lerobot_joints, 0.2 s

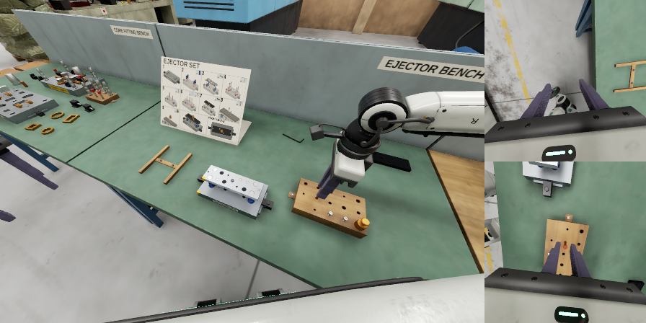R joints 116 63 -122 125 -85 76 -2, 367 -273 85, 1 1 -100, 86 -51 0, 25. L joints 85 83 -70 108 94 -104 85, 376 441 171, 0 0 -100, 87 -50 0, 72. Torso joints 329. Base. Head -7 49. Camera 148 -9 495, 65 -8 -75, -12 -99 0
{"right_j1.pos": 116.5, "right_j2.pos": 63.3, "right_j3.pos": -122.5, "right_j4.pos": 124.9, "right_j5.pos": -85.3, "right_j6.pos": 76.1, "right_j7.pos": -1.7, "right_grip.pos": 20, "left_j1.pos": 85.1, "left_j2.pos": 83.5, "left_j3.pos": -70.5, "left_j4.pos": 108.4, "left_j5.pos": 94.1, "left_j6.pos": -103.9, "left_j7.pos": 85.4, "left_grip.pos": 56, "t1.pos": 328.9, "forward.pos": 0.0, "left.pos": 0.0, "turn_left.pos": 0.0, "pan.pos": -6.8, "tilt.pos": 48.8}

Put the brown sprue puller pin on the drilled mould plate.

{"right_j1.pos": 116.5, "right_j2.pos": 63.3, "right_j3.pos": -122.4, "right_j4.pos": 125.0, "right_j5.pos": -85.3, "right_j6.pos": 76.1, "right_j7.pos": -1.7, "right_grip.pos": 0, "left_j1.pos": 85.1, "left_j2.pos": 83.5, "left_j3.pos": -70.5, "left_j4.pos": 108.4, "left_j5.pos": 94.1, "left_j6.pos": -103.9, "left_j7.pos": 85.3, "left_grip.pos": 56, "t1.pos": 328.9, "forward.pos": -0.2, "left.pos": 0.1, "turn_left.pos": 0.0, "pan.pos": -6.8, "tilt.pos": 48.8}
